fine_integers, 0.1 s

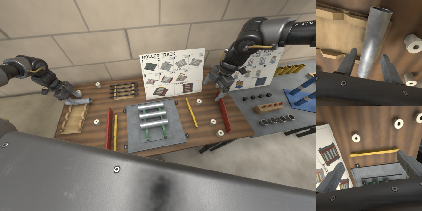R 561 -200 201, -4 8 -100, -90 -44 0, 110. L 453 629 55, 5 -20 -98, 96 26 0, 50. Base. Head 10 57. Camera 119 12 666, 53 10 -84, 18 -98 0
56067,-19989,20059,-26275,16308,1142,11000,45250,62930,5528,18011,23615,-1944,5030,0,0,0,1807,9995

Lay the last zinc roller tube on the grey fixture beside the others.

56081,-19972,20061,-26276,16310,1142,11000,45179,62913,3591,17902,23679,-1935,5030,0,1,1,1803,9991
